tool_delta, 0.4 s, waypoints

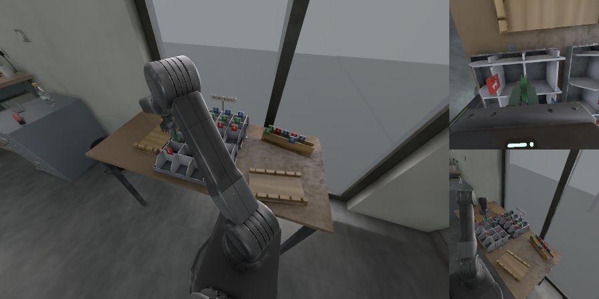R -278 557 635, 0 100 0, 32 0 95, 10. Base. Head 19 46. Camera 690, 0 72 69, 100 0 0

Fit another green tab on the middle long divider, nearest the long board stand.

R498501500500500500490 B500500500 E500500
